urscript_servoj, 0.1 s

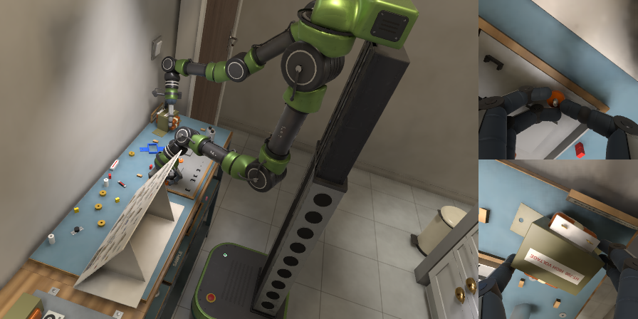R joints 12 35 41 31 -101 50, 607 -278 82, 0 0 -100, 45 -89 0, 110, tips 0 -64 146, 12 63 147, -12 63 147. L joints -26 -2 86 -35 -64 -114, 462 98 34, -3 -2 -100, 87 50 -3, 3, tips 0 11 125, 12 -17 133, -12 -3 124. Torso joints 832. Base. Camera 135 1051 1021, 6 -78 -62, -95 -23 21
servoj([0.2133, 0.6115, 0.7075, 0.5383, -1.7707, 0.8793]) # right
rq_move(33) # right
set_thumb([0.000, -0.064, 0.146]) # right
set_index([0.012, 0.063, 0.147]) # right
set_middle([-0.012, 0.063, 0.147]) # right
servoj([-0.4454, -0.0420, 1.4960, -0.6045, -1.1112, -1.9958]) # left
rq_move(248) # left
set_thumb([0.000, 0.011, 0.125]) # left
set_index([0.012, -0.017, 0.133]) # left
set_middle([-0.012, -0.003, 0.124]) # left
set_torso([0.832])
set_base([0.000, 0.000, 0.0000])

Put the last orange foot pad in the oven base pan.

servoj([0.2143, 0.6308, 0.6402, 0.5336, -1.7278, 0.8516]) # right
set_middle([-0.012, 0.063, 0.146]) # right
servoj([-0.4506, -0.0427, 1.4920, -0.6063, -1.1091, -1.9876]) # left
rq_move(225) # left
set_thumb([0.000, 0.017, 0.128]) # left
set_index([0.012, -0.018, 0.131]) # left
set_middle([-0.012, -0.016, 0.131]) # left
set_base([0.000, 0.000, -0.0004])
